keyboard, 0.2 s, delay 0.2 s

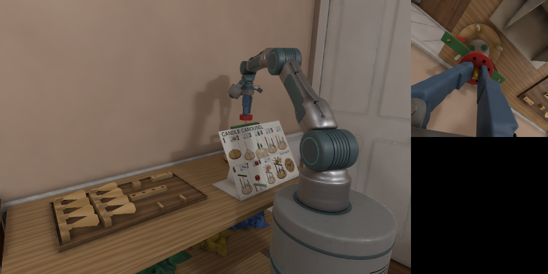R 230 219 1382, -2 100 1, -49 0 -87, 14. Base. Camera 507, 0 25 97, 100 0 0

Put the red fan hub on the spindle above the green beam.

> s1 z37
